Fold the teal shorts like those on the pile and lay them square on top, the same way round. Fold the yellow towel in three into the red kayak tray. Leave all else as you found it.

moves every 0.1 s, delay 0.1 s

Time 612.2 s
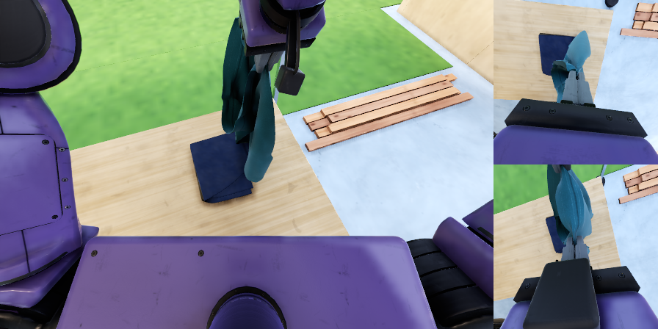C564 R510556328489587547598500521006e595517275 L503553359497599512598500521004e456517286 E500564

hold
hold
hold
hold
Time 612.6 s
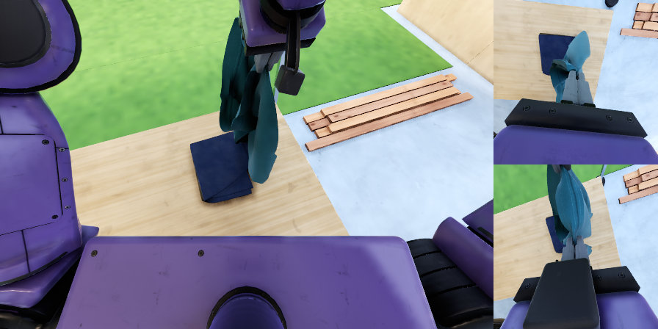C564 R510556328489587547598500521006e595517275 L503553359497599512598500521004e456517286 E500564

hold
hold
hold
hold
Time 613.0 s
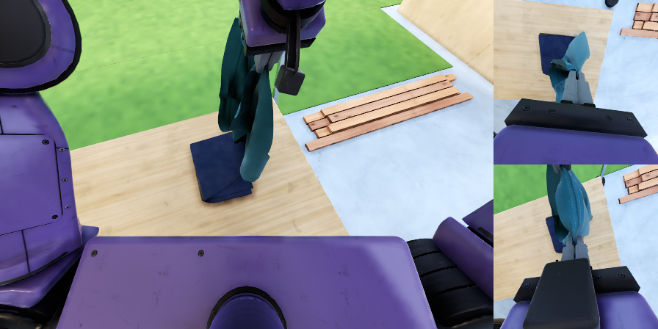C564 R510556328489587547598500521006e595517275 L503553359497599512598500521004e456517286 E500564

hold
hold
hold
hold
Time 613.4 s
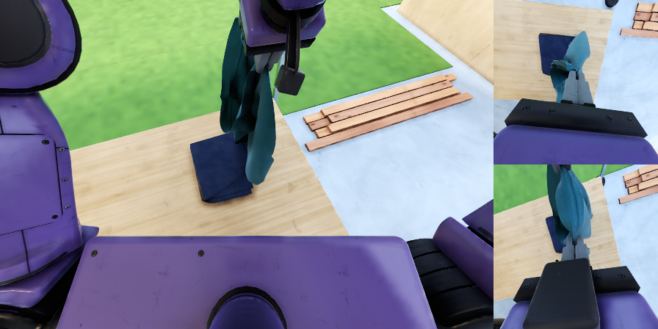C564 R510556328489587547598500521006e595517275 L503553359497599512598500521004e456517286 E500564

hold
hold
hold
hold
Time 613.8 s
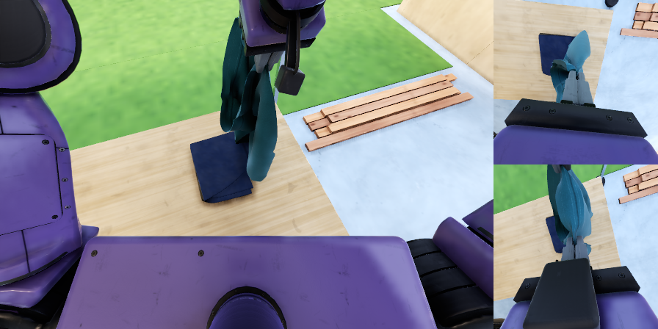C564 R510556328489587547598500521006e595517275 L503553359497599512598500521004e456517286 E500564

hold
hold
hold
hold
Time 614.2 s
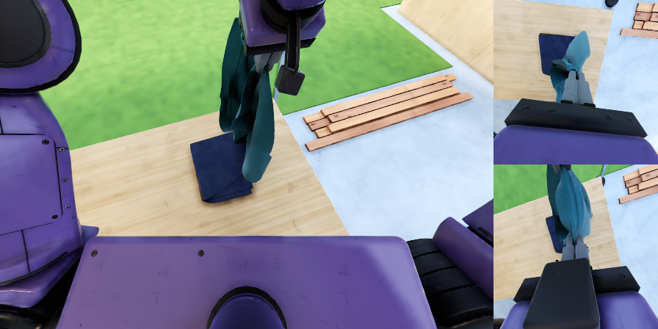C564 R510556328489587547598500521006e595517275 L503553359497599512598500521004e456517286 E500564

hold
hold
hold
hold
